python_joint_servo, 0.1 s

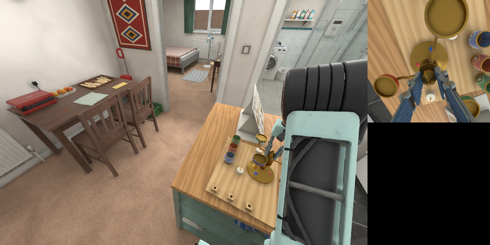R joints -19 36 -34 92 23 59 166, 556 -49 976, 0 0 -100, 14 99 0, 28. Torso joints 360. Base. Camera -2 172 1508, 70 33 -63, 42 -91 0
arm.servo_j([-0.332, 0.630, -0.600, 1.604, 0.393, 1.035, 2.894])
arm.gripper.move(0.028)
torso.move(0.360)
base.move(0.000, 0.000, 0.000)

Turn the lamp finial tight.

arm.servo_j([-0.332, 0.632, -0.600, 1.603, 0.394, 1.035, 2.900])
arm.gripper.move(0.000)
